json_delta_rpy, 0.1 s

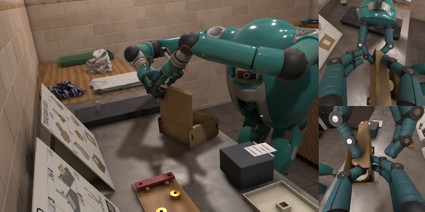R 534 -73 177, 0 83 -56, 100 0 1, 0, tips 0 -9 145, 12 5 146, -12 7 147. L 541 -59 215, 0 -70 -71, -100 -1 1, 44, tips 0 33 146, 12 -28 146, -12 -28 147. Base. Camera 1151 813 542, -52 -77 -36, -81 59 -10

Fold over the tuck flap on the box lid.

{"right": {"position": {"x": 0.6, "y": -11.6, "z": 0.3}, "grip": 0.02, "thumb": {"thumb_x": 0.0, "thumb_y": -2.0, "thumb_z": 0.3}, "index": {"index_x": 0.0, "index_y": 1.7, "index_z": 0.3}, "middle": {"middle_x": 0.0, "middle_y": 1.8, "middle_z": 0.2}}, "left": {"grip": 0.33, "thumb": {"thumb_x": 0.0, "thumb_y": -1.0, "thumb_z": 0.0}}}
